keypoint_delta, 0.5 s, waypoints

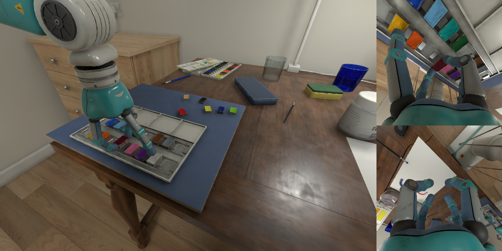R 362 58 9, 0 100 1, -87 -1 49, 34, tips 0 -24 123, 24 0 123, 0 24 123, -24 0 123. L -143 229 257, 1 100 -1, 44 0 90, 24, tips 0 19 122, 80 0 120, 0 -18 122, -80 0 121. Base. Head 29 37. Camera 267, 0 60 80, 100 0 0

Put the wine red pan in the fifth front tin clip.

Rt500500500i500500500m500500500r500500500 L498506501493500487506500513t500493497i495500502m500512495r503500501 B500500500 E501500
